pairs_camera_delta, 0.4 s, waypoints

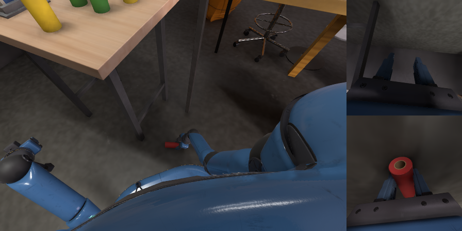R 30 215 1069, -42 44 79, -6 86 -51, 40. L -581 120 586, -62 -13 77, -63 67 -40, 47. Base. Camera 1052, 0 -51 -86

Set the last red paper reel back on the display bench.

R: position x=+0 y=-15 z=-24 rotation rx=+0.0 ry=-0.1 rz=+0.3 grip=-9 | L: position x=+0 y=+0 z=+0 | base forward=+0 left=+0 turn_left=+0.0
